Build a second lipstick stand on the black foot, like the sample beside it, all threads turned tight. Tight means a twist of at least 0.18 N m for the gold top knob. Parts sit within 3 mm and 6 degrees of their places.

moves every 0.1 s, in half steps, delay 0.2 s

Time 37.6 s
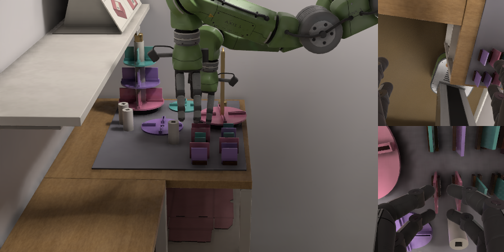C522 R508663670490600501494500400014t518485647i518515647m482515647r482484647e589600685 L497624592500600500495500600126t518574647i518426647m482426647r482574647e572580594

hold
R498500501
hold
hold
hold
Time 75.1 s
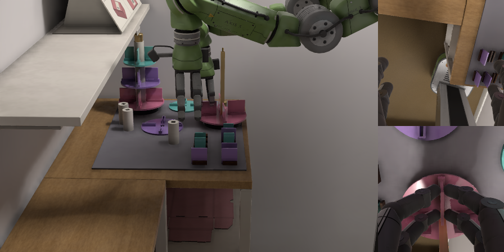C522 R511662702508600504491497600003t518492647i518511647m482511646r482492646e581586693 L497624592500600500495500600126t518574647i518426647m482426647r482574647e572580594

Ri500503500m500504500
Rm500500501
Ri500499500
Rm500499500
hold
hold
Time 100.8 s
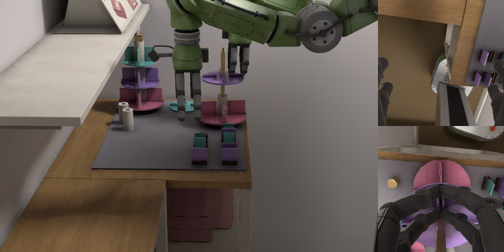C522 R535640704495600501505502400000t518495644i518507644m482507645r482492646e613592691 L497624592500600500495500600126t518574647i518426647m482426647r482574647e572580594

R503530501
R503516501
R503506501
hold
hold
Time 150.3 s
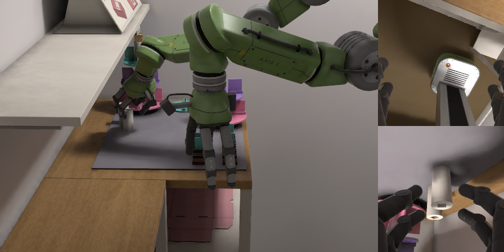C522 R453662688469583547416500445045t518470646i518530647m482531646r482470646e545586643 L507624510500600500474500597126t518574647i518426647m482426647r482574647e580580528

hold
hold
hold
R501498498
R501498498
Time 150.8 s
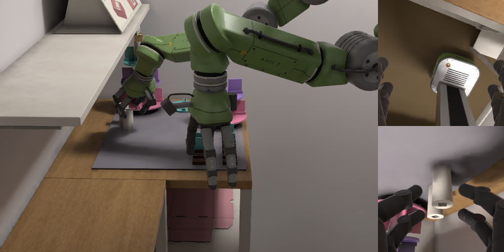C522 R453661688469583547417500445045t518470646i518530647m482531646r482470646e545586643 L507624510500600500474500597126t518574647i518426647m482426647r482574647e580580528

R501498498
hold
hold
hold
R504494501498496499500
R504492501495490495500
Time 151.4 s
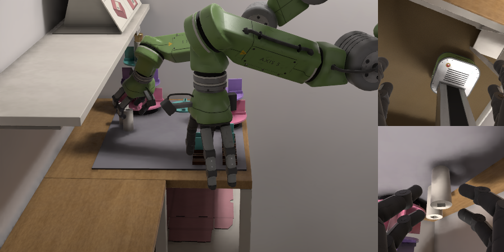C522 R453662687469583547417500445045t518470646i518530647m482531646r482470646e545586642 L507624510500600500474500597126t518574647i518426647m482426647r482574647e580580528

R504498501493488496500
R504508501495492497500
R504518499498496499500
R501520498
R502518499
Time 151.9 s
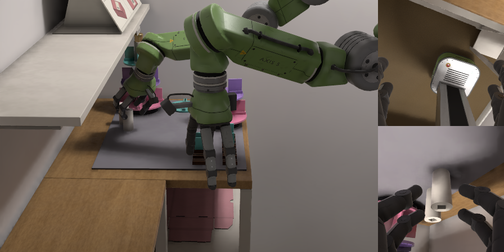C522 R453663687468586541421500439045t518470646i518530647m482531646r482470646e545586644 L507624510500600500474500597126t518574647i518426647m482426647r482574647e580580528

R504512499
R504506499
hold
hold
Rt500502500i500497500m500497500r500502500
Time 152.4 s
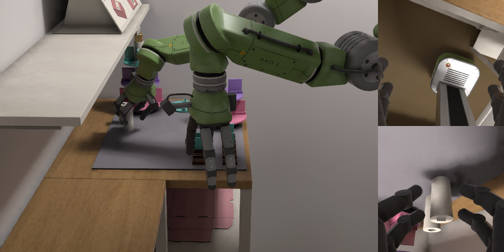C522 R453667687468586541421500439045t518470646i518530647m482531646r482470646e544585644 L507624510500600500474500597126t518574647i518426647m482426647r482574647e580580528

Rt500508500i500492500m500492500r500508500
Rt500506500i500495500m500495500r500505500
Rt500508498i500488497m500488497r500512497
Rt500501500i500498500m500498500r500501500
Rt500503501i500496501m500496501r500504501
Rm500502501r500498501
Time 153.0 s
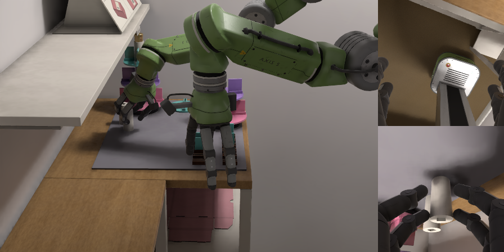C522 R453667687468586541421500439026t518478645i518520645m482522646r482477645e544585644 L507624510500600500474500597126t518574647i518426647m482426647r482574647e580580528

Rt500502500i500499500m500499500r500501500
Rt500510496i500484494m500483494r500517494
Rt500518492i500472486m500470487r500530487
Rt500517492i500474487m500470486r500529487
Rt500507497i500489495m500475490r500524490
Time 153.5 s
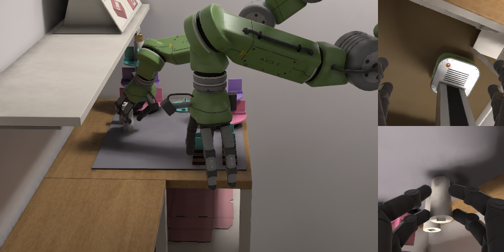C522 R453667687468586541421500439013t518484645i518513644m482521646r482478646e544585644 L507624510500600500474500597126t518574647i518426647m482426647r482574647e580580528

Rt500490505i500517508m500498501r500502501
Rt500489505i500518508
Rt500491504i500515506r500503501
Rm500496500r500505500
Rm500495499
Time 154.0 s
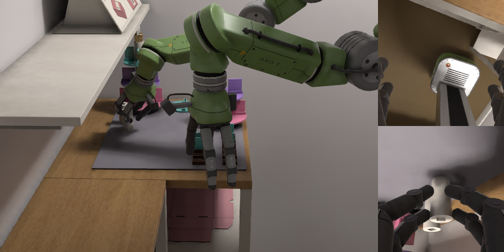C522 R453666687468586541421500439017t518482646i518515646m482522647r482478647e544585644 L507624510500600500474500597126t518574647i518426647m482426647r482574647e580580528

Ri500501500r500506499
Rm500494498
R506492500m500493498r500506498
R511478501r500507498
R523460502m500492498
R546444502502502501500r500508497
R569428504502506501500m500491497
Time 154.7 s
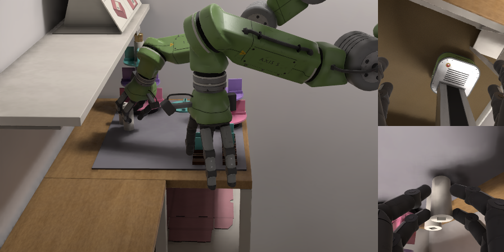C522 R455664687468586541421500439022t518481647i518519647m482522648r482478648e548588644 L507624510500600500474500597126t518574647i518426647m482426647r482574647e580580528

R585412509503510503500r500509497
R590400511502514501500m500490497
R588396512502518499500m500490497
R584392513502522499500r500510497
R582390513501524498500m500489497
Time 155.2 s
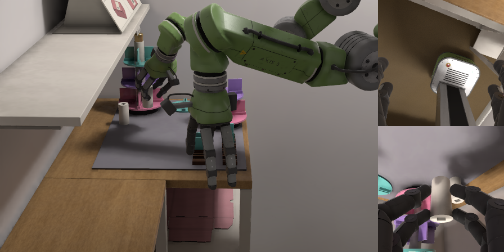C522 R472645689469584544418499443022t518481647i518519647m482522647r482478647e565596640 L507624510500600500474500597126t518574647i518426647m482426647r482574647e580580528

R581390516499528498500r500511496
R581390516499530498500m500488496
R590398518499532498500r500512496
R600406519497534497500
R605428520497534497500m500487496
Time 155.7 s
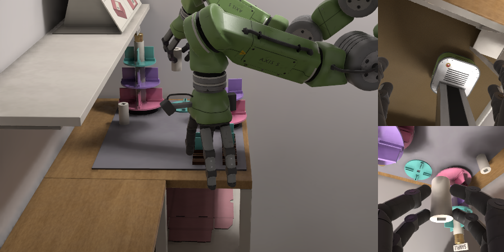C522 R495615693480584550406499465022t518481647i518519647m482522647r482479647e575593639 L507624510500600500474500597126t518574647i518426647m482426647r482574647e580580528

R605454520498534499500r500513496
R593480517499528498500
R570498515499520498500m500486495e531494494
R544506509499514496500r500514495e519496495
R520504505m500485495e506498498
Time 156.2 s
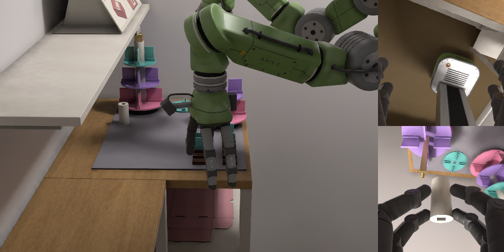C522 R519602697493585552401499488022t518481647i518519647m482521647r482479647e582590638 L507624510500600500474500597126t518574647i518426647m482426647r482574647e580580528

Rr500515495e500500500
Rm500485495
hold
Rm500484495r500516495
R504504499501500502500
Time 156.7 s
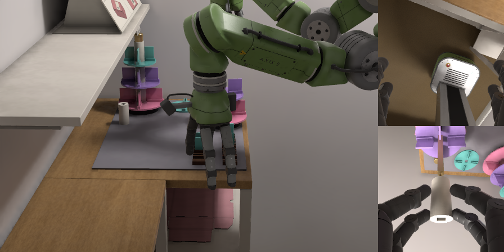C522 R524603698498586551400501494022t518481647i518519647m482521647r482479647e585589638 L507624510500600500474500597126t518574647i518426647m482426647r482574647e580579528

R503514497r500517494
R503522497m500483494
R503526497e503524497
R502524499r500518494e504520499
R502522499m500482494
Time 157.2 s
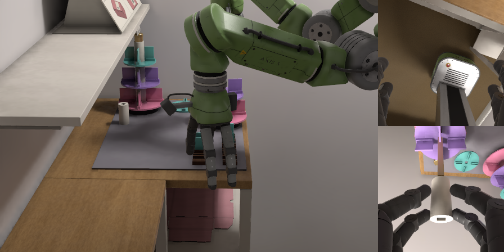C522 R525606698497586552400500495022t518481647i518519647m482521647r482479647e586593637 L507624510500600500474500597126t518574647i518426647m482426647r482574647e580580528

R502514499
hold
Rm500481493r500519493
hold
hold
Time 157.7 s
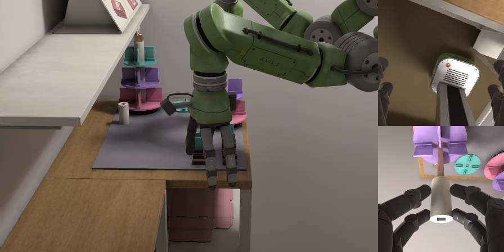C522 R525610698497586552400500494022t518481647i518519647m482521647r482479647e587594637 L507624510500600500474500597126t518574647i518426647m482426647r482574647e580580528

R502518499m500480493r500520493
R504540499500498500500
R504562501
R502576501501498502500m500479493r500521493
R502588499r500521492
R502588499m500479492
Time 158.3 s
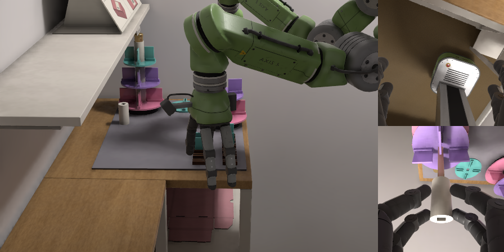C522 R525618698497586551400500494022t518481647i518519647m482521647r482479647e589598636 L507624510500600500474500597126t518574647i518426647m482426647r482574647e580580528

R502578499
R502564499m500478492r500522492
R502542499
R502522499
R502508499m500478491r500523491
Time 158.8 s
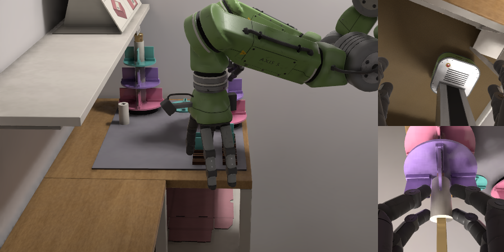C522 R524640698496586552400500493022t518481647i518519647m482521647r482479647e595604633 L507624510500600500474500597126t518574647i518426647m482426647r482574647e580580528

Rm500477491
hold
Rr500524491
Rt500497500i500503500m500480491r500521491
Rt500492500i500509500m500486493r500515493
Rt500489500i500511500m500490494r500511494
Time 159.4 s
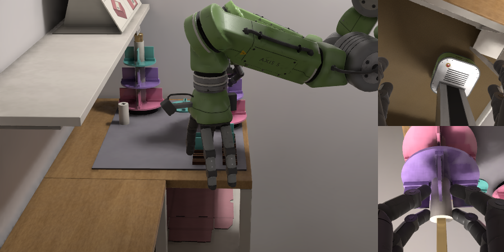C522 R524642698496585552400499493023t518481647i518519647m482521647r482479647e595604633 L507624510500600500474500597126t518574647i518426647m482426647r482574647e580580528

Rt500492500m500492494r500509494
Rm500493496r500507496
Rm500494497r500505497
Rm500496498r500504498
Rm500497499r500502499
Rm500499500r500501499
